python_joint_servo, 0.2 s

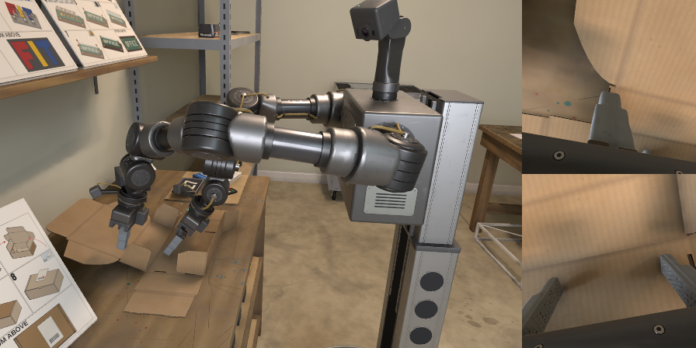R joints 94 -11 -119 82 -64 -28 6, 600 39 838, 59 -1 -81, -2 -100 0, 110. L joints 102 13 -120 68 -60 8 -34, 694 182 900, 27 -1 -96, -2 -100 0, 0. Torso joints 692. Base. Camera 289 1073 1437, 6 -94 -35, -100 -7 3
right.servo_j([1.647, -0.198, -2.084, 1.429, -1.120, -0.482, 0.105])
right.gripper.move(0.110)
left.servo_j([1.776, 0.234, -2.093, 1.178, -1.043, 0.145, -0.592])
left.gripper.move(0.000)
torso.move(0.692)
base.move(0.000, 0.000, 0.000)

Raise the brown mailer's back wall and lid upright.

right.servo_j([1.621, -0.200, -2.098, 1.392, -1.092, -0.466, 0.074])
left.servo_j([1.798, 0.290, -2.065, 1.330, -1.054, 0.066, -0.520])
torso.move(0.690)
